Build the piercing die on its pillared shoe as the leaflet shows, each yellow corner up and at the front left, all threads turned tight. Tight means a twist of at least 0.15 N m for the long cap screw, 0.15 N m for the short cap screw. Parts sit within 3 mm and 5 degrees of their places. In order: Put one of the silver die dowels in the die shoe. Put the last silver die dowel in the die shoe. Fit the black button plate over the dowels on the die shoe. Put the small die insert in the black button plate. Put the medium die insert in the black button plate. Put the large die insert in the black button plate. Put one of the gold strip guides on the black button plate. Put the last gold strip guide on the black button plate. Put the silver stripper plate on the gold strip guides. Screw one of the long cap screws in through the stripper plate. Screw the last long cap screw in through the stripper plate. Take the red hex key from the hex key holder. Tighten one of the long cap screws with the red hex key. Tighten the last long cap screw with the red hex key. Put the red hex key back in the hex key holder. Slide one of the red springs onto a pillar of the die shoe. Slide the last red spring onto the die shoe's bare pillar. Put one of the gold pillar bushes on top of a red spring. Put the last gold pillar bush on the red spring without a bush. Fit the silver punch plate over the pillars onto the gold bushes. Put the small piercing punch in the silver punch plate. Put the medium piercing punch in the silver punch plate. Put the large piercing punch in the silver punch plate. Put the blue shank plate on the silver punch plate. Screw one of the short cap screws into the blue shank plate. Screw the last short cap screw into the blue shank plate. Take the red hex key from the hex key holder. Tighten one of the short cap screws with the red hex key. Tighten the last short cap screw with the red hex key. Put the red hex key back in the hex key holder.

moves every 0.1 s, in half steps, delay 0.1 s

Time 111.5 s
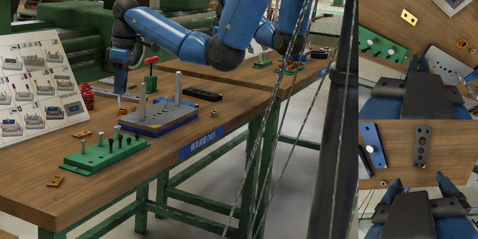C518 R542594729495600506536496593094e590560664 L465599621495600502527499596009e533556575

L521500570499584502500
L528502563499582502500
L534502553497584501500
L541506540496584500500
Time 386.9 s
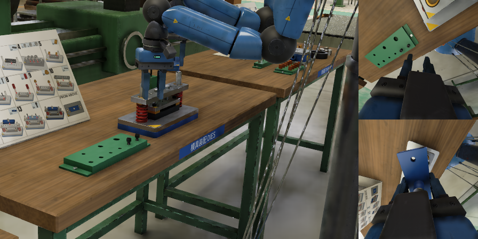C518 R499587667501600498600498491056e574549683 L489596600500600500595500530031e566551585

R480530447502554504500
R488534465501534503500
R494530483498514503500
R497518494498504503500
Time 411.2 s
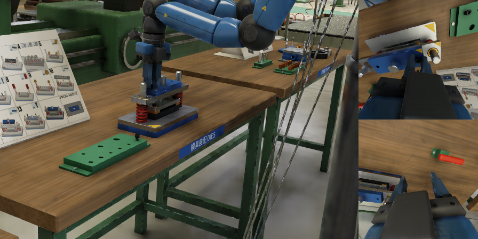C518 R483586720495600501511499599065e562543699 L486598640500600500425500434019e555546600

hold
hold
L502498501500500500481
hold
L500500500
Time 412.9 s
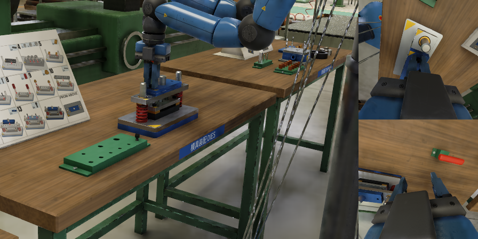C518 R483586720495600502511499599065e562543699 L486598640500600500409500542012e555546600

L500498500500618500500
L502498501500618500500
L502498501500616500500
L502498501500618500500
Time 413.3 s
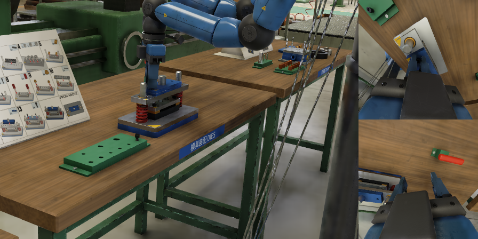C518 R483586720495600501511499599065e562543699 L486598640500600500476500597012e554546600

L502498501500618500500
L500498500500616500500
L500498500500618500500
L500498500500618500500
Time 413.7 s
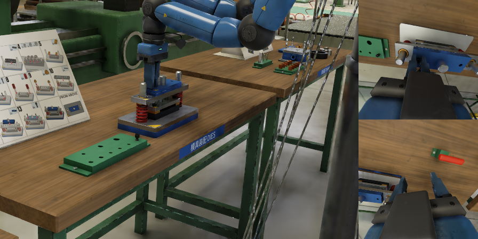C518 R483586720495600502511499599065e562543699 L486598640500600500561500579012e554546600

L500498500500616500500
L500498500500616500500
L502498501500618500500
L502498501500618500500
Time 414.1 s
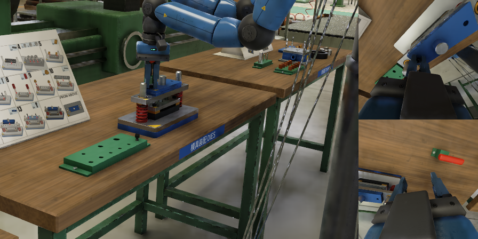C518 R483586720495600501511499599065e562543699 L486598640500600500600500502012e554546600

L500498500500618500500
L500498500500618500500
L500498500502618501500
L500498500502618501500
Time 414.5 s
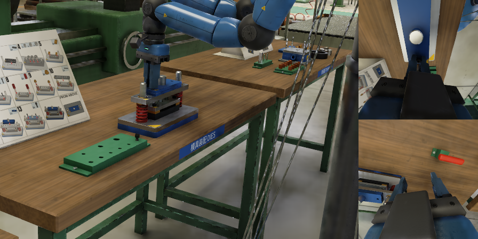C518 R483586720495600502511499599065e562543699 L486598640500600500572500431012e554546600

L500498500500616500500
L500500500500608500510
L500498500500568500507
L500498500500524500500
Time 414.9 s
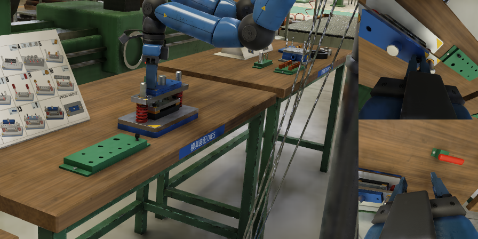C518 R483586720495600502511499599065e562543699 L486598640500600500482500402012e554546600

hold
hold
hold
L502500501500492500500
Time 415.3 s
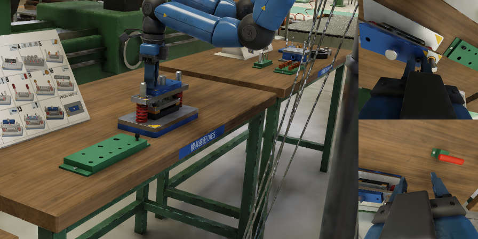C518 R483586720495600501511499599065e562543699 L486598640500600500472500404019e554546600

L502500501500450500500
L501500498500406500500
L501500498500386500500
L500500500500382500500
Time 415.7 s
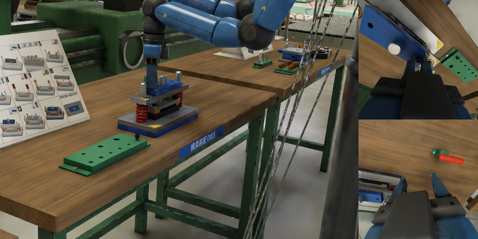C518 R483586720495600501511499599065e562543699 L486598640500600500509500400019e554546600

L500500500500382500500
L500500500500384500500
L502500501500384500500
L502500501500382500500
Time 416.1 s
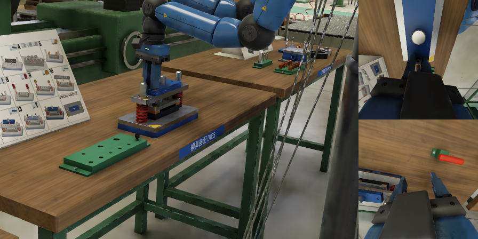C518 R483586720495600501511499599065e562543699 L486598640500600500583501444019e554546600

L501498498500382500500
L501498498500382500500
L500500500501382498500
L500500500501382498500
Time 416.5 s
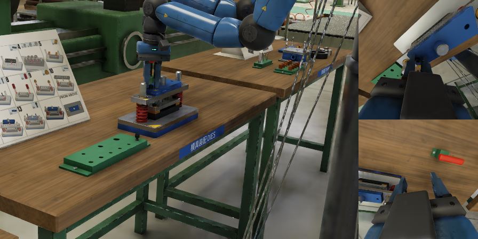C518 R483586720495600501511499599065e562543699 L486598640499600500595501531019e555546600

L500498500500384500500
L500498500500384500500
L500500500500382500500
L500500500501382498500
